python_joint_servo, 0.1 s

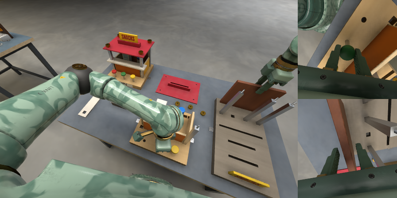R joints 89 44 -79 53 117 -109 -36, 601 -421 187, 0 0 -100, -99 17 0, 38. L joints 80 11 -101 118 101 -105 65, 293 -2 93, 0 1 -100, 98 22 0, 30. Torso joints 317. Base. Camera 147 14 584, 59 12 -80, 19 -98 0
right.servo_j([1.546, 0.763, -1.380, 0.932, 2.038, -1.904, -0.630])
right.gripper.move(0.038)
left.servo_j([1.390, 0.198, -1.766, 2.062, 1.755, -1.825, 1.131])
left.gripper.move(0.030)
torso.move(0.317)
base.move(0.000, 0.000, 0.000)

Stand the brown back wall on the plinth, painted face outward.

right.servo_j([1.536, 0.764, -1.378, 0.933, 2.030, -1.892, -0.636])
left.servo_j([1.379, 0.196, -1.772, 2.053, 1.740, -1.821, 1.126])
left.gripper.move(0.000)
